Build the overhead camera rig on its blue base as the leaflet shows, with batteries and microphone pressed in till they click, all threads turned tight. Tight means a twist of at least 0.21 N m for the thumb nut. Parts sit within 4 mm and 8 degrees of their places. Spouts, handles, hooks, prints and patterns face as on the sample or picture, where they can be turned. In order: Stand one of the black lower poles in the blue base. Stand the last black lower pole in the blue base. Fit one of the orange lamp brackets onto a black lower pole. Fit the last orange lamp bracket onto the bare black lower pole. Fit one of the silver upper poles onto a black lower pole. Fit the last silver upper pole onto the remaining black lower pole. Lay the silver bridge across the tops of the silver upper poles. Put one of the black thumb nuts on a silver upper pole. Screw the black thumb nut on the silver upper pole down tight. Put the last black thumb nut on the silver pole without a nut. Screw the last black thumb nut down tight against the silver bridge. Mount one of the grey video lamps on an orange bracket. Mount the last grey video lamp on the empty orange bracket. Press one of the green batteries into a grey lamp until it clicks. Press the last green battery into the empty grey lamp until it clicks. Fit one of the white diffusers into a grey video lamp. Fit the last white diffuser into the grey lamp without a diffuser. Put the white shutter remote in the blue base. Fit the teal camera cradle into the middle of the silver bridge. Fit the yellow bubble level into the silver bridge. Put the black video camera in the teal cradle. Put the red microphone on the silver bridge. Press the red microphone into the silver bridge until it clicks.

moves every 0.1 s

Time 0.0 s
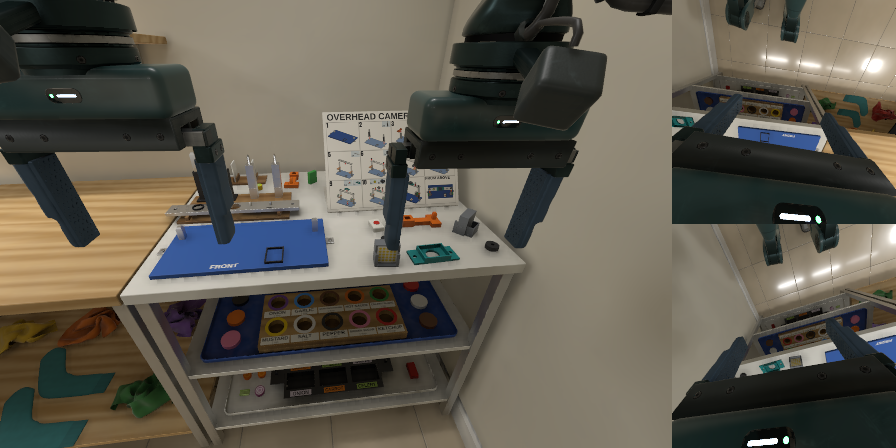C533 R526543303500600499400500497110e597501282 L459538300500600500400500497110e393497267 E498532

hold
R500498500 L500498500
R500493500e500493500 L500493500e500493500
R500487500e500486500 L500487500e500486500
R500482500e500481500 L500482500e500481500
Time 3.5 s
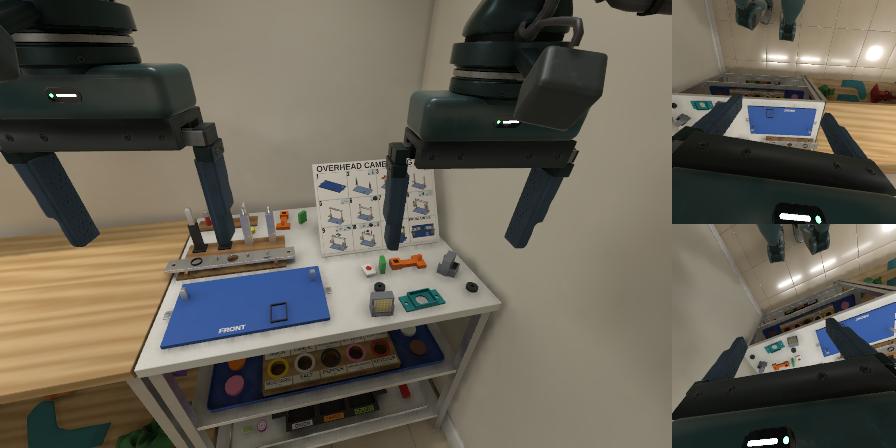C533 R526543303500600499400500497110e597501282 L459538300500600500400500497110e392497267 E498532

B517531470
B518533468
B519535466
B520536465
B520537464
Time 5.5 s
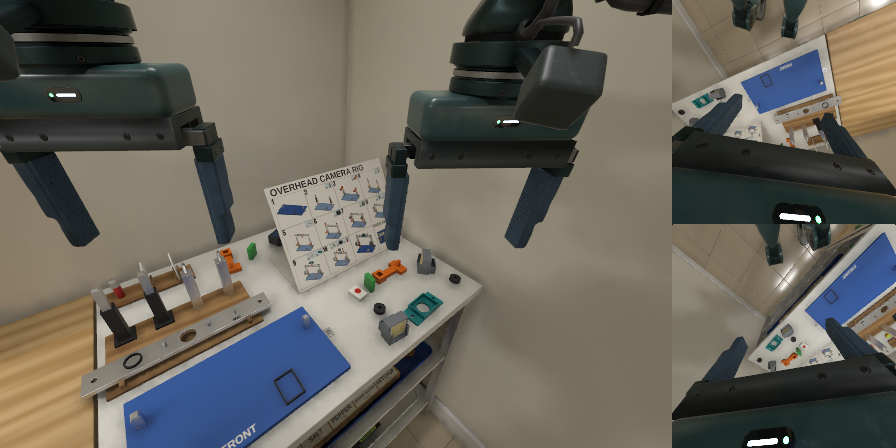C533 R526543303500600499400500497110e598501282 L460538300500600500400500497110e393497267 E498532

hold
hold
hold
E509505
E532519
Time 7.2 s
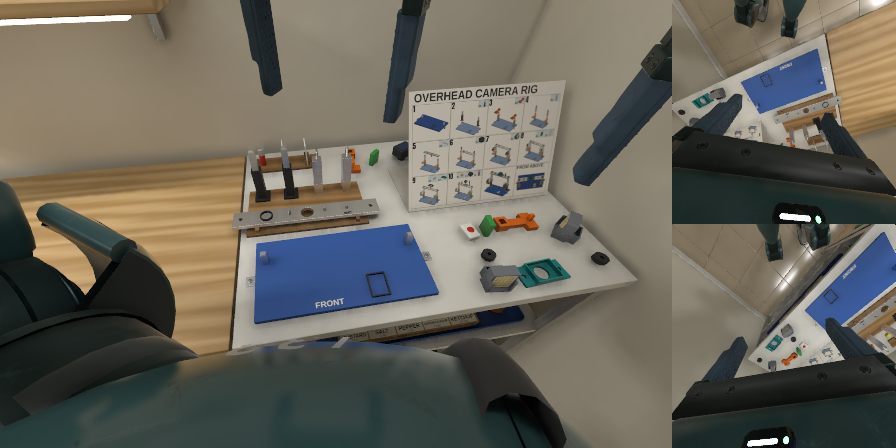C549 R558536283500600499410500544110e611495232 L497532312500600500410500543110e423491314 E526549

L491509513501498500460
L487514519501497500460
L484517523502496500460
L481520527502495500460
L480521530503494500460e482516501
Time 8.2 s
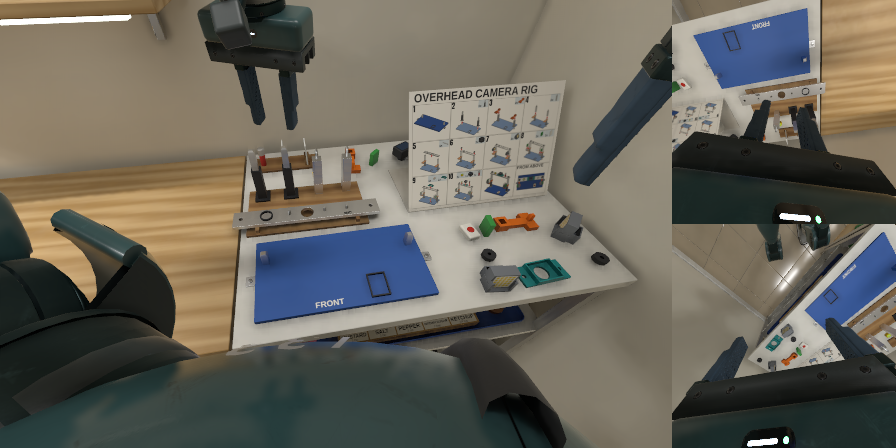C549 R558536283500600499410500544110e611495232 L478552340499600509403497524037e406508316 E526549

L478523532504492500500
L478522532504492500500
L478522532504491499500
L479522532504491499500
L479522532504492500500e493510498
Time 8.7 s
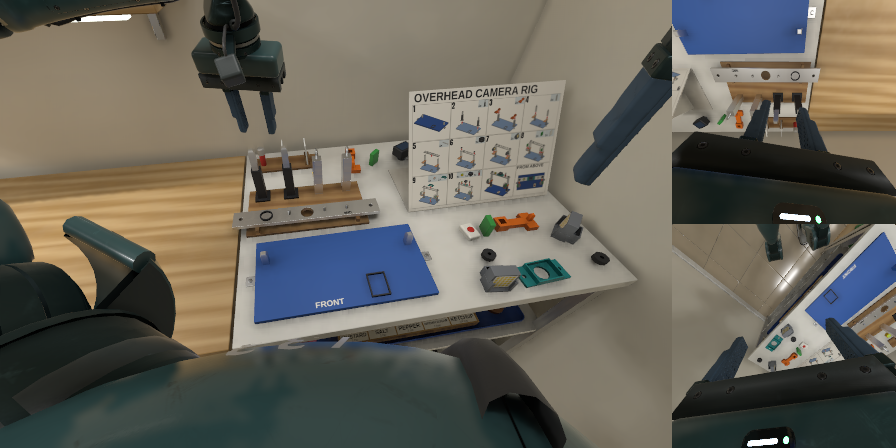C549 R558536283500600499410500544110e611495232 L466565358498599515400497508037e400517315 E526549

L478522532504493500500e494509498
L478522532504492499500e494511499
L478522531504492499500e495514501
L479522531504493499500e497515502
L480523530503494499500
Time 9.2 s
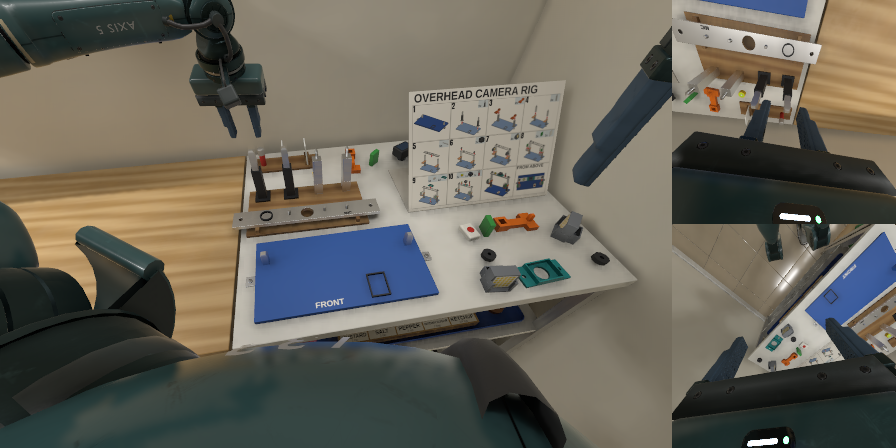C549 R558536283500600499410500544110e611495232 L452578377497598522400498492037e397524315 E526549

L482523528503495499500
L486523522503496499500
L491523515502497500500
L495520511501497500500
L498517508
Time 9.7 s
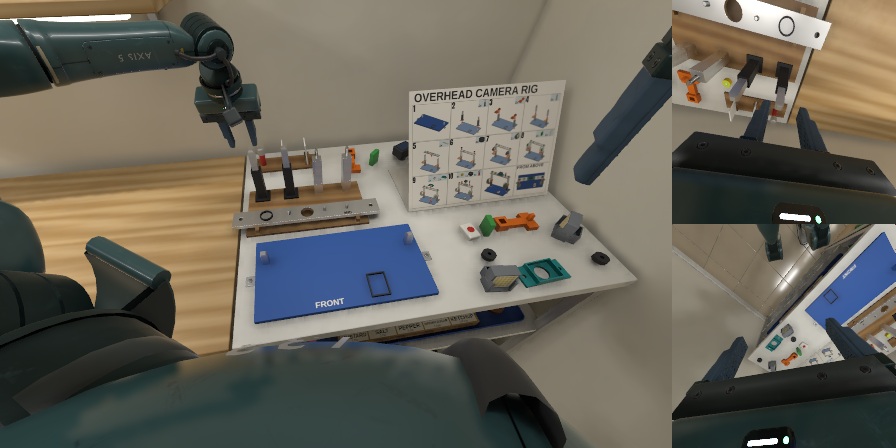C549 R558536283500600499410500544110e611495232 L447589387496597525401499486037e399527317 E526549

L499514505
L499511503501500500500
L500506502
hold
L500500500
L500500500
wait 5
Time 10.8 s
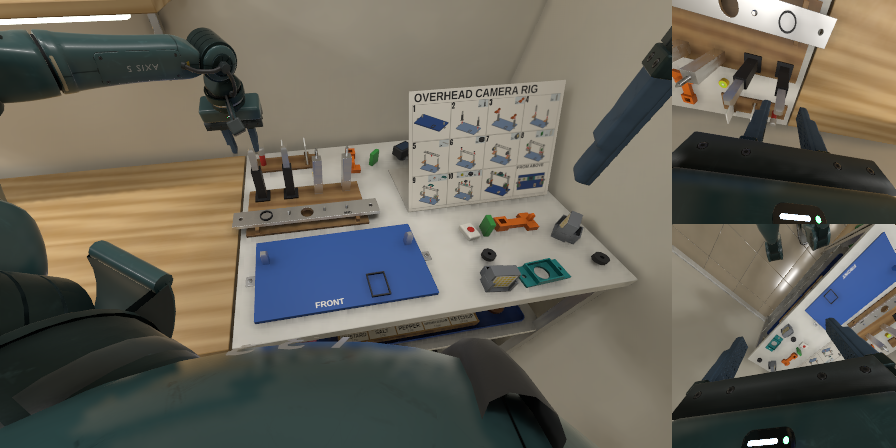C549 R558536283500600499410500544110e611495232 L446594389496597526401500485037e399529318 E526549

L501505508
L502510515
L501517514
L499524510
L498526507
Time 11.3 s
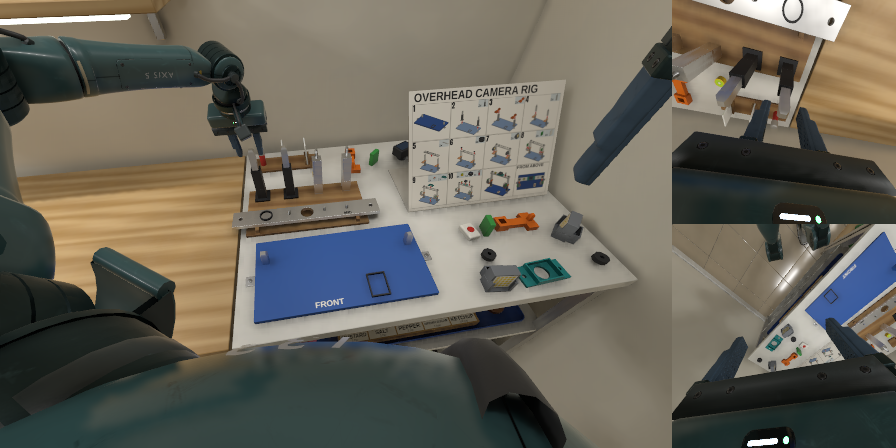C549 R558536283500600499410500544110e611495232 L447600393496597525401500486037e404530322 E526549

L499523506501499500500
L500516505
L500510503
L499505501
hold
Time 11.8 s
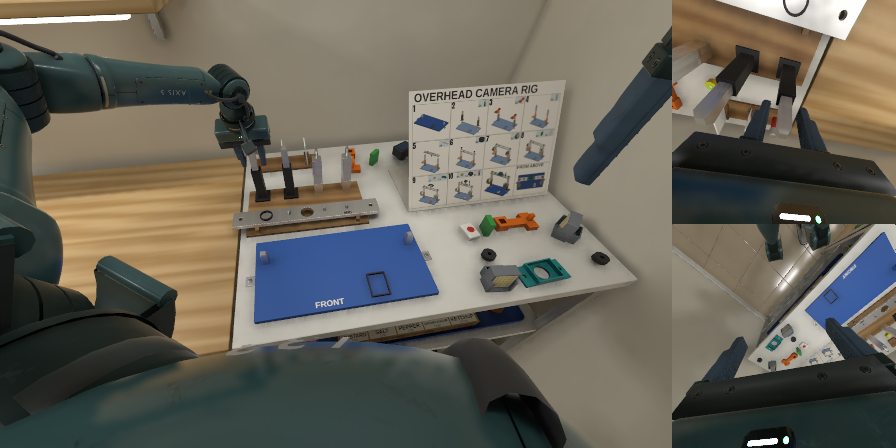C549 R558536283500600499410500544110e611495232 L447610396496596526401500485037e406533324 E526549

hold
L500500500500500500462
hold
hold
hold
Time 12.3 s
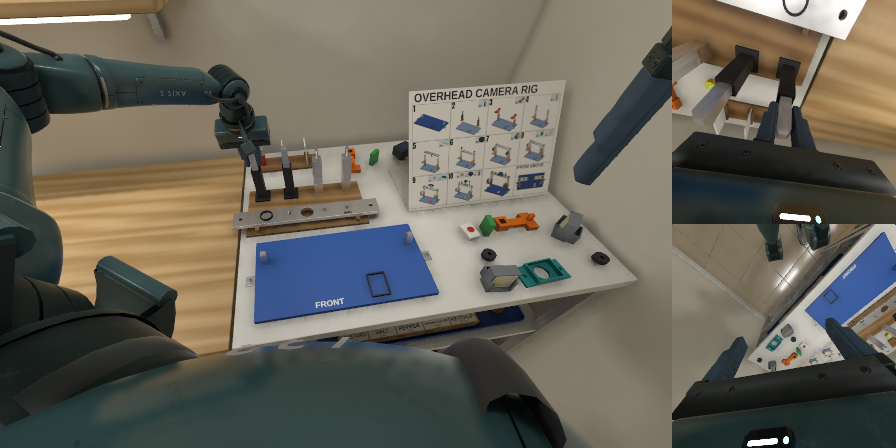C549 R558536283500600499410500544110e611495232 L446610396496596526401500485015e406533324 E526549

hold
hold
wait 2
R504510500500499500500 L500493500
R510522499 L500486500
R516536494500498500500 L501482500500499500500
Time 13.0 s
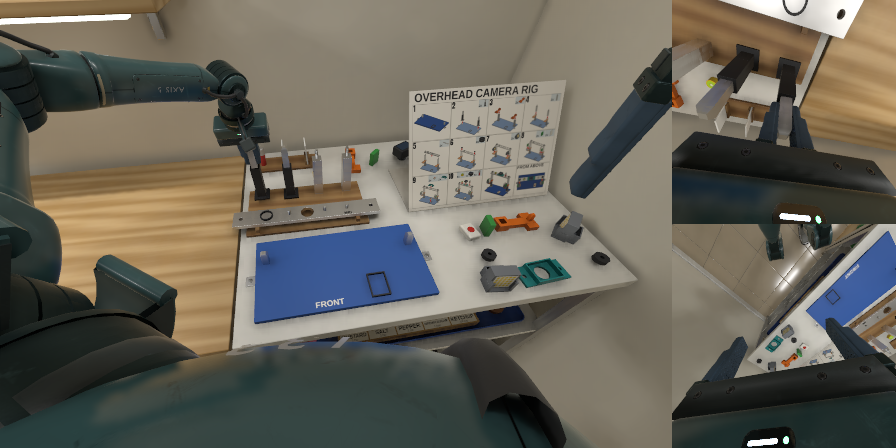C549 R560541283500600499410500543110e613497231 L446607396496596526401500485015e405532323 E526549

R519547489500496500500e520523486 L501480498499497500500
R521553487500496500500e520526483 L501481494499494499500
R521553486500496500500e519529482 L501482490499491499500
R521554486500495500500e517530482 L501485484498488499500
R522554486500494499500e515530482 L503487480498484499500
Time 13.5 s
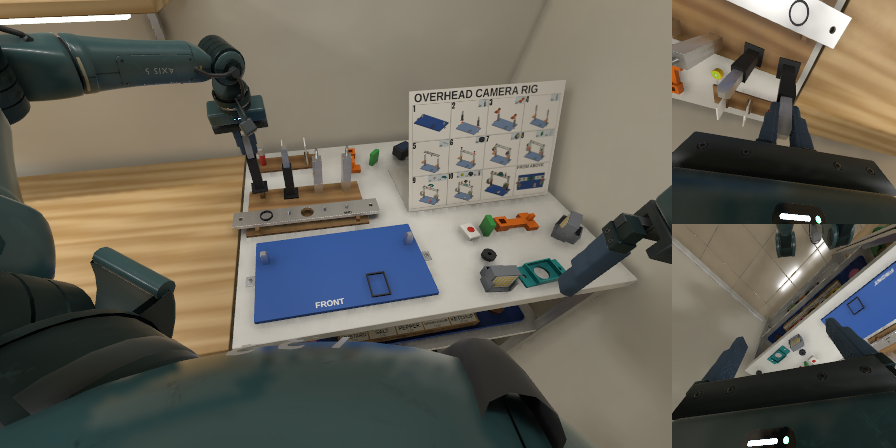C549 R570566277499600499407500537110e623512222 L447598393494597524403500474015e403529321 E526549

R522553486500494499500e513530481 L503492475498481499500
R522553486500495500500e511530479 L503497473498479499500
R522554486500495500500e509528478 L503499473498479499500
R521554486500494499500 L503499474498479499500
R521554486500493499500 L503498474498478499500
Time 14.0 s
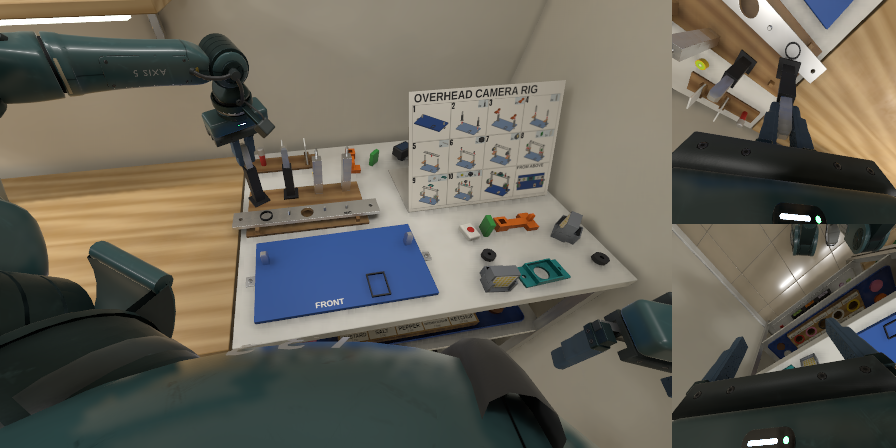C549 R582596270500600499404500526110e628529212 L448596379488598517420501441015e400529319 E526549

R522553486500493500500 L503498475498478500500
R522553486501494500500 L503498475499478500500
R522554486501494499500 L503499475499478500500
R522554486500494499500e500523489 L502499475499478501500e499501499
R521553486500493500500e499521491 L502498476499478501500
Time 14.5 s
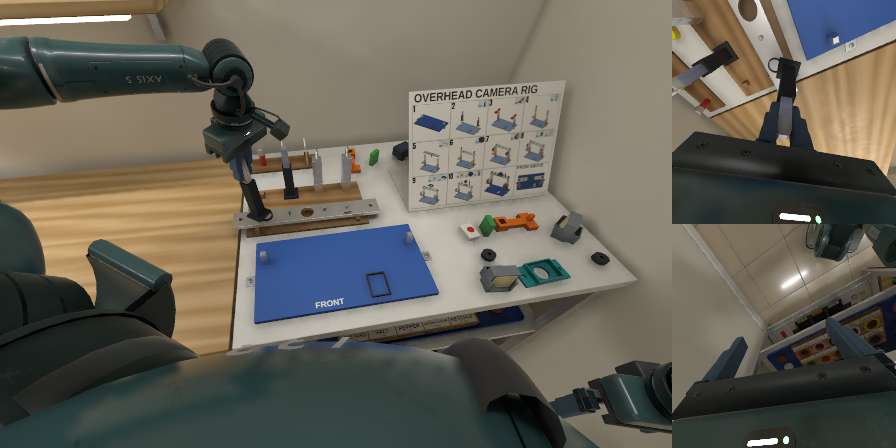C549 R594629262500600500401500513110e629541204 L450595364482598508455499411015e398529317 E526549

R521553485500493500500e499517496 L503498475500478502500
R519553485500493499500 L503498474500479502500
R514554483500493499500e498521505 L503499474500480502500
R510554481500494500500 L503498475500481502500
R504554478500494500500 L503498475500483502500
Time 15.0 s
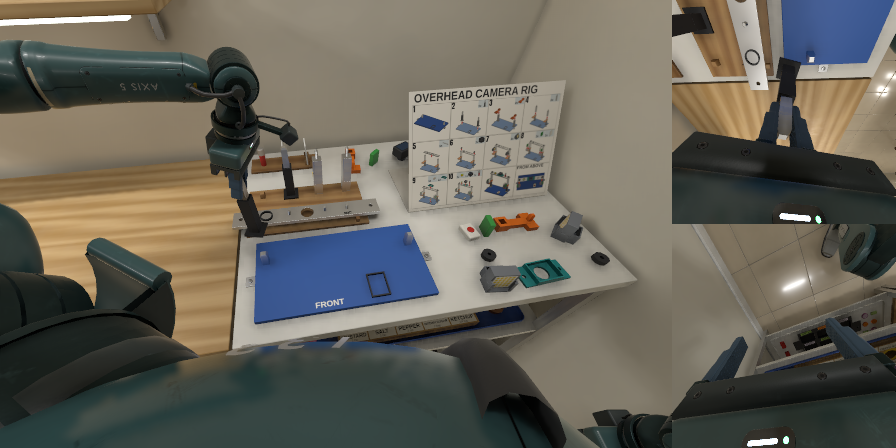C549 R603659253500600499400500500110e628552205 L451594350477597501492499400015e397529316 E526549

R499553476501494500500 L503499477500485502500
R494552474501494500500 L502500480500487502500
R490551473500494500500 L502500483501489502500
R487550473500494500500 L502503489500493501500
R487550473500494500500e485537501 L501506494500497500500
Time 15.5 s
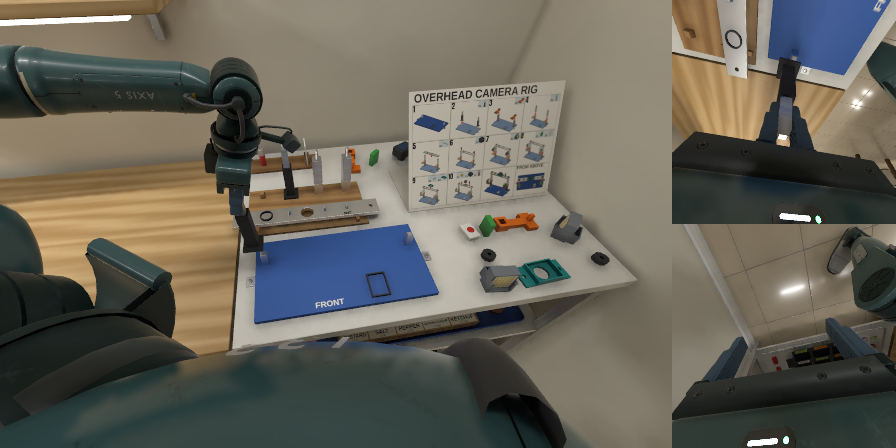C549 R599689238500600500401500488110e624568211 L452595340475597496515500401015e396529316 E526549

R487550472500495500500 L500505497500499500500
R487550472500495500500 L500502499
R487550473501495500500 L500501500
R487549473500495500500e471540491
R488544475500496499500e469537490 L500500500500499500500
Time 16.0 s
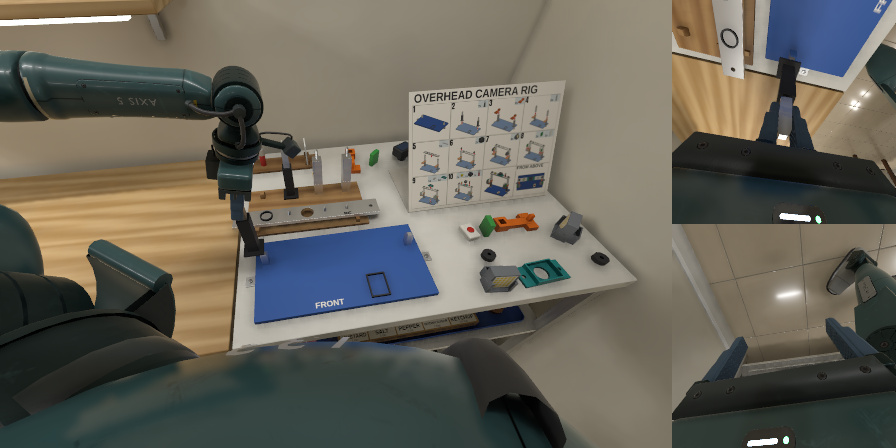C549 R592717223499600500402499479110e611590209 L452597339475597496516500401015e396530316 E526549

R490538478500497499500e470531494
R493528485500498500500e476523495
R496518490500499500500e483515494
R499508495e491507496
R499502499
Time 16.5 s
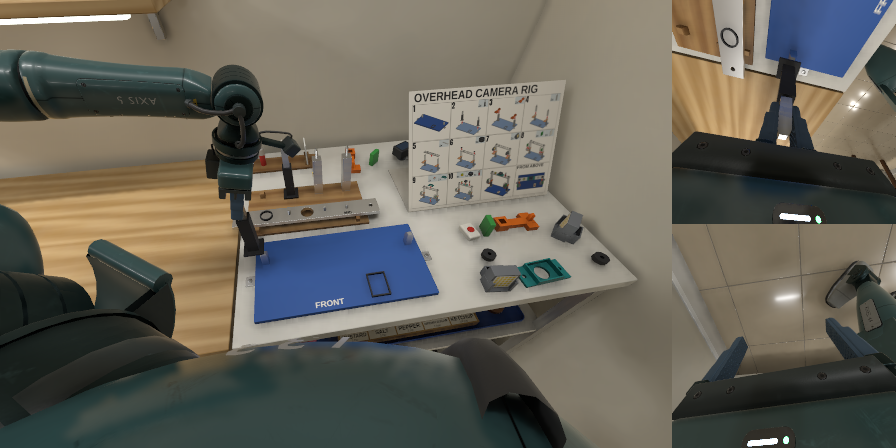C549 R588730215500600500403500476110e600601206 L452596339475597496516500401015e396530316 E526549

hold
hold
L507501498
L512503497500501501500
L511505498
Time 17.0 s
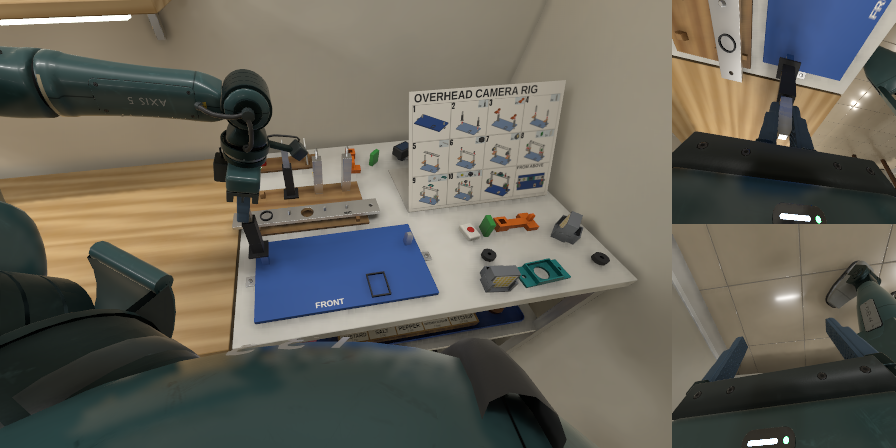C549 R588730215500600500403500476110e599601206 L456598338474596496515500401015e399529318 E526549

L507506499
L503507500
L501507500
L500508500
L500509500
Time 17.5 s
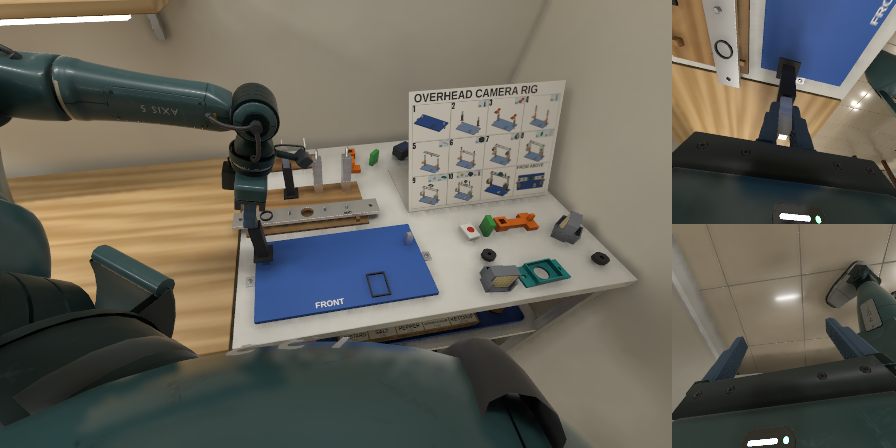C549 R588730216500600500403500476110e600601206 L457601338474596496516500401015e401530320 E526549

L500511500
L500511500
L500511500
L500511500
L500509500
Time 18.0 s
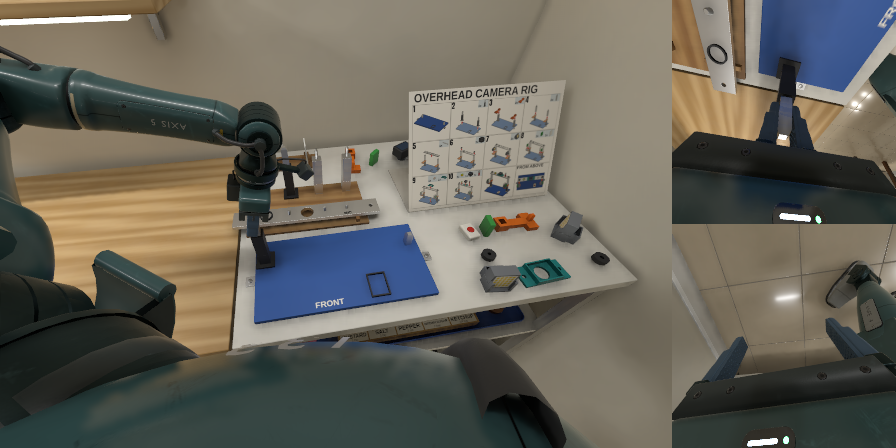C549 R588730216500600500403500476110e600601206 L457608338474596496515500401015e402532321 E526549

L500506500e501498501
hold
hold
L500500500
hold
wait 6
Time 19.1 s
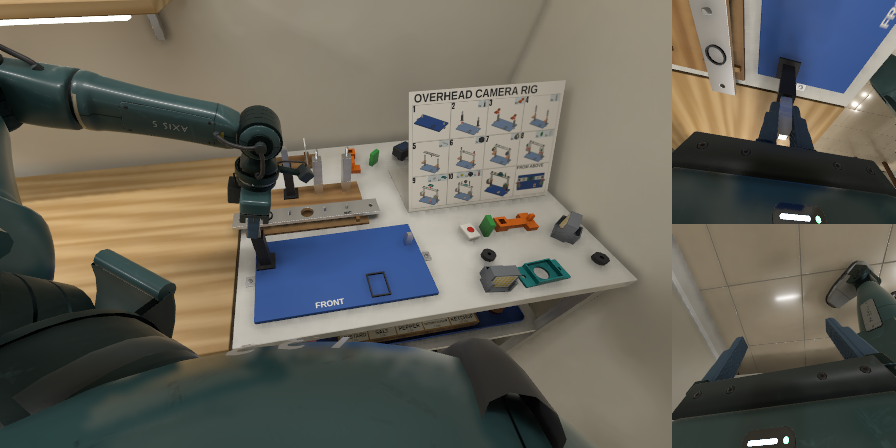C549 R588730216500600500403500476110e599601206 L457609338474596496515500401015e402531321 E526549

L500499500500500500515
L500500500
hold
hold
hold
L502495500
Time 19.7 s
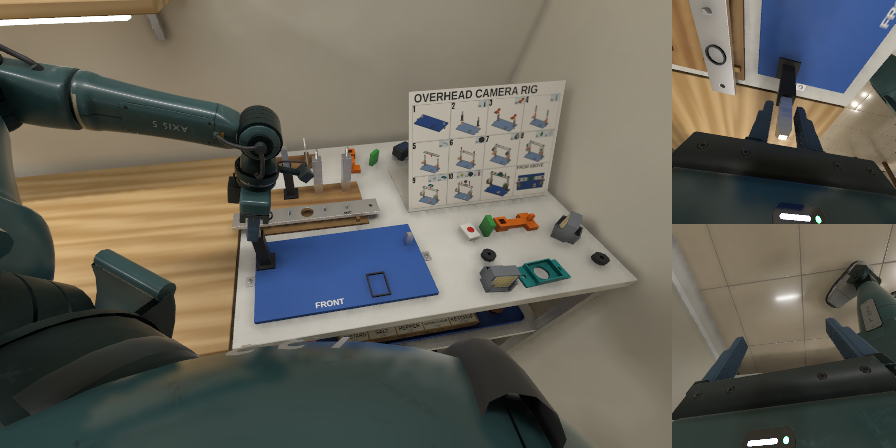C549 R588730216500600500403500476110e600601206 L457609338474596496516500401030e402531321 E526549

L504487501
L506480501
L507476501
L507473503
L507471506500500499500
